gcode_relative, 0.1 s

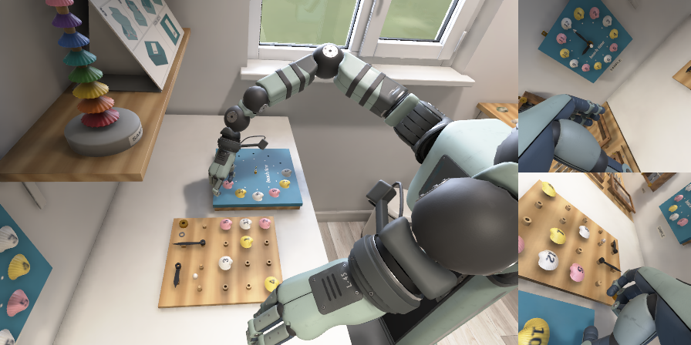R 565 -272 84, -1 0 -100, 60 80 0, 30, tips 14 10 91, 13 68 91, 5 37 63, -8 34 56. L 526 194 336, 0 0 -100, -100 0 0, 81, tips 13 10 103, 18 -89 104, 3 -89 105, -11 -90 102. Base. Camera 615 303 672, -19 -72 -67, -98 19 7

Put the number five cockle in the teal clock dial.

T1 G91 G1 X1.8 Y20.7 Z-2.6 A0.0 B-0.1 C0.2 S29.0
T2 G91 G1 X0.3 Y0.1 Z-0.1
